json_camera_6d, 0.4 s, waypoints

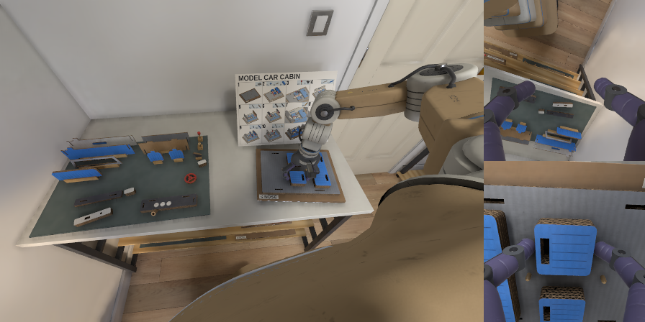R 210 62 718, 0 63 78, -100 -2 2, 59, tips 0 -38 146, 0 38 147. L -340 161 58, -1 62 78, -87 38 -31, 60, tips 0 39 146, 0 -38 146. Base. Head -31 52. Camera 649, 0 -62 -78
{"right": {"position": [0.210, 0.062, 0.718], "rotation": [-0.026, 0.779, -0.627, -1.000, -0.019, 0.018], "gripper": 0.059, "thumb": [0.000, -0.038, 0.146], "index": [0.000, 0.038, 0.147]}, "left": {"position": [-0.340, 0.161, 0.058], "rotation": [0.485, 0.687, -0.541, -0.874, 0.376, -0.307], "gripper": 0.060, "thumb": [0.000, 0.039, 0.146], "index": [0.000, -0.038, 0.146]}, "base": [0.000, 0.000, 0.000], "head": [-0.549, 0.900]}

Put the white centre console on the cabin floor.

{"right": {"position": [0.210, 0.059, 0.714], "rotation": [-0.026, 0.778, -0.627, -1.000, -0.019, 0.018], "gripper": 0.070, "thumb": [0.000, -0.044, 0.146], "index": [0.000, 0.043, 0.147]}, "left": {"position": [-0.340, 0.161, 0.058], "rotation": [0.485, 0.687, -0.541, -0.874, 0.376, -0.307], "gripper": 0.060, "thumb": [0.000, 0.039, 0.146], "index": [0.000, -0.038, 0.146]}, "base": [0.000, 0.000, 0.000], "head": [-0.549, 0.899]}
